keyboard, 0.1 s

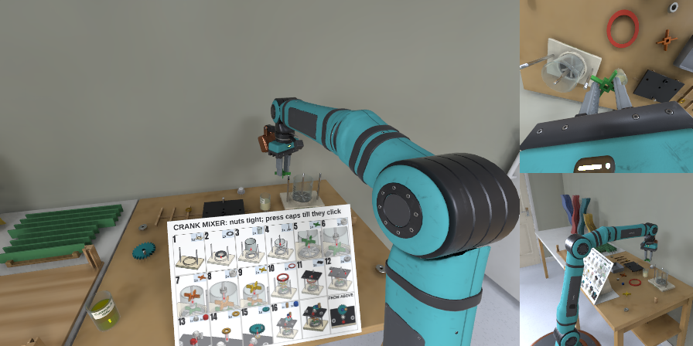R 84 403 778, 0 100 -1, -75 -1 -66, 26. Base. Camera 1393, 0 47 88, 100 1 0

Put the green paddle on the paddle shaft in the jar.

> d18 w13 q3 x8
